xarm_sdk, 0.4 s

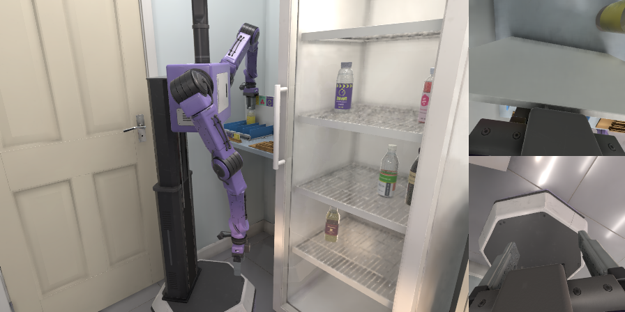R 199 -90 469, 0 0 -100, 0 -100 0, 94. L 156 680 1059, 1 0 -100, 76 -65 0, 30. Base. Camera 395 -1203 1341, -18 94 -30, 98 18 -2
right.set_servo_cartesian([199.4, -90.0, 468.7, 179.9, 0.1, -0.3])
right.set_gripper_position(850)
left.set_servo_cartesian([156.3, 680.3, 1058.7, 179.8, -0.3, 49.2])
left.set_gripper_position(274)
base.move(0.0, 0.0, 0.0)

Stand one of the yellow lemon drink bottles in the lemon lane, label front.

right.set_servo_cartesian([199.3, -89.9, 468.6, 179.9, 0.1, -0.3])
left.set_servo_cartesian([156.8, 679.1, 1057.5, 179.9, -0.2, 49.3])
left.set_gripper_position(378)
